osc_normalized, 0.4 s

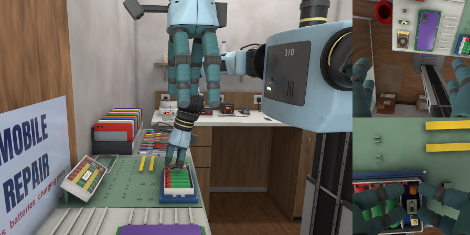R 387 -143 34, 25 -6 -97, -12 -99 3, 15, tips 18 -16 109, 19 15 109, -19 15 109, -19 -15 109. L 402 250 314, 0 0 -100, 0 -100 0, 112, tips 19 66 131, 19 -66 131, -19 -66 131, -19 66 131. Base. Camera 467 616 351, -12 -97 -20, -99 12 1

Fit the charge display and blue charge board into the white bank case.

[0.000, 0.005, 0.017, 0.000, 0.000, 0.000, 0.73, 0.000, 0.000, 0.000, 0.000, 0.000, 0.000, 0.000, 0.000, 0.000, 0.000, 0.000, 0.000, 0.000, 0.000, 0.000, 0.000, 0.000, 0.000, -1.00, 0.000, 0.000, 0.000, 0.000, 0.000, 0.000, 0.000, 0.000, 0.000, 0.000, 0.000, 0.000, 0.000, 0.000, 0.000]
